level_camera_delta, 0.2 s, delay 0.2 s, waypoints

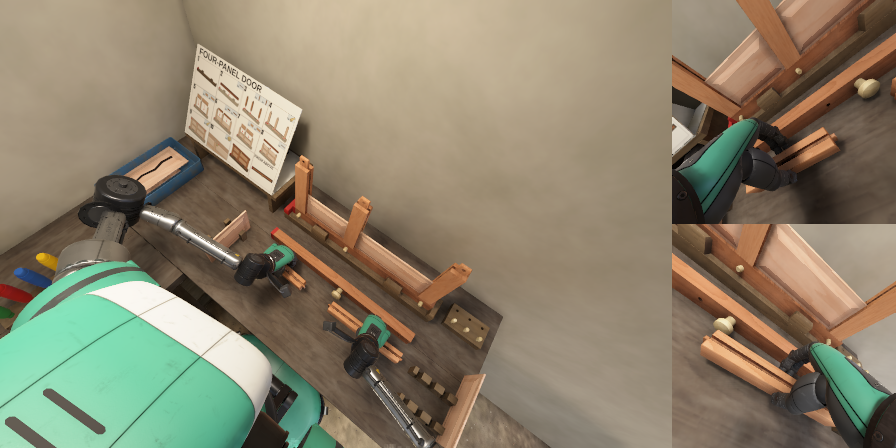R 190 913 154, -1 100 0, 61 0 80, 25, tips 15 29 126, 23 69 126, 7 70 125, -10 43 56, -22 42 51. L -57 911 339, 0 100 1, -59 1 -81, 25, tips 13 -26 127, 24 -65 124, 6 -66 125, -10 -40 61, -20 -39 55. Base. Camera 964, 10 87 49, 99 -12 0

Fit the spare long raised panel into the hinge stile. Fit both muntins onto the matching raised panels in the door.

R512416547500500500486t501517495i499492498m499495499r500500500l501499501 L527414531500500500485t501480496i499508498m500509497r500500500l500500500 B500500500
